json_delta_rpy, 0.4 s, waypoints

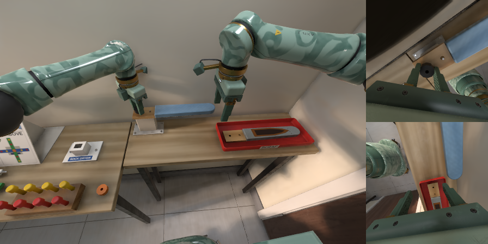R 488 -186 982, 0 0 -100, 100 -7 0, 76. L 607 108 909, 0 0 -100, -77 -64 1, 32. Base. Camera 177 -12 1291, 66 -10 -75, -15 -99 0

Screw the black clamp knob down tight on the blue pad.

{"right": {"position": {"x": 0.5, "y": 0.1, "z": 0.4}, "rotation": {"roll": -0.1, "pitch": -0.1, "yaw": -0.1}}, "left": {"position": {"x": 0.1, "y": -1.3, "z": 0.2}, "rotation": {"roll": 0.3, "pitch": -0.8, "yaw": -56.1}, "grip": 0.20}, "base": {"forward": -0.7, "left": -0.1, "turn_left": 0.0}}
